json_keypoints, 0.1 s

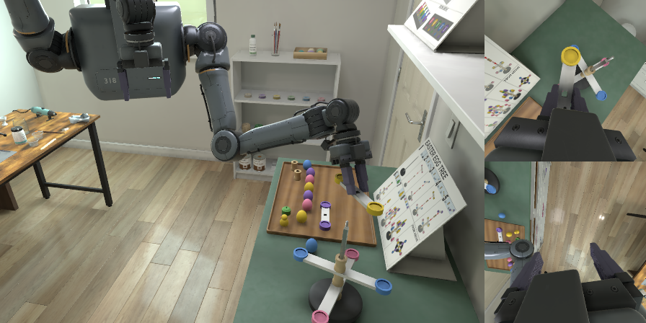R 316 55 522, 0 0 -100, 0 -100 0, 94. L 508 574 288, 53 8 -85, 15 -99 0, 27. Base. Camera 1252 144 816, -87 14 -48, 17 99 -1
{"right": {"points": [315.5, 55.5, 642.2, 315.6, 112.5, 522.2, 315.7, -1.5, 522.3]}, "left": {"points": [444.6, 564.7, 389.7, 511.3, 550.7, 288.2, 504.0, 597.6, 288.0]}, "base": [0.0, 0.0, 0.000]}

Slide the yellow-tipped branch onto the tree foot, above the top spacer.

{"right": {"points": [315.7, 55.4, 642.3, 315.6, 112.3, 522.3, 315.7, -1.7, 522.3]}, "left": {"points": [465.1, 560.7, 395.7, 528.9, 543.7, 294.2, 529.0, 576.4, 294.1]}, "base": [0.1, 0.0, 0.000]}
